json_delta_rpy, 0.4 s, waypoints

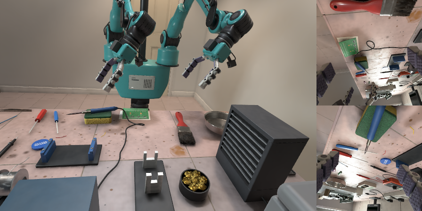R 623 -180 905, 21 -55 -81, 93 36 0, 98. L 653 139 937, 10 -57 -81, 99 17 0, 116. Camera 1224 -88 1109, -89 17 -42, 15 98 9

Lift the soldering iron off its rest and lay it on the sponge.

{"right": {"position": {"x": -4.0, "y": 9.2, "z": 16.2}, "rotation": {"roll": 0.1, "pitch": 0.1, "yaw": 0.3}, "grip": 1.00}, "left": {"position": {"x": 0.0, "y": 0.0, "z": 0.1}}}
